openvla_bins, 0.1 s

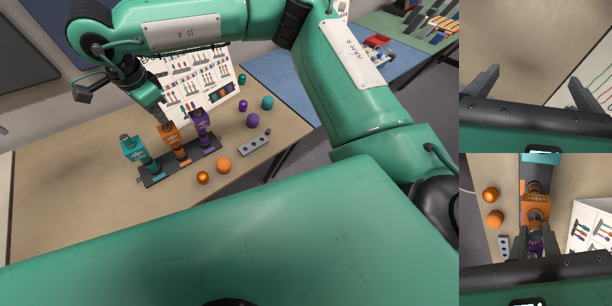R -197 -103 436, 8 43 90, -75 -57 34, 21. L -555 -12 320, 0 51 86, -58 70 -42, 110. Base. Camera 569, 0 -50 -86

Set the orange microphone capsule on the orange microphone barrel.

128 130 132 128 128 128 28 128 128 128 128 128 128 255 128 128 128
